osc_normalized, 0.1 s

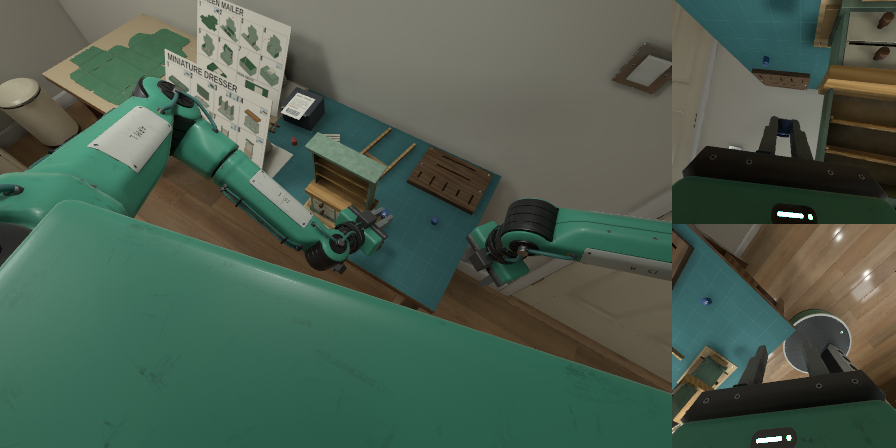R 425 -198 209, 1 0 -100, -77 -64 -1, 50. L 504 26 189, 80 -42 -44, 47 88 0, 18. Base. Camera 117 19 851, 44 15 -89, 32 -95 0

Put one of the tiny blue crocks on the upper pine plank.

[0.000, 0.002, 0.000, 0.000, 0.000, 0.000, 0.09, -0.055, 0.142, 0.079, -0.005, -0.010, 0.087, 1.00, 0.000, 0.000, 0.000]
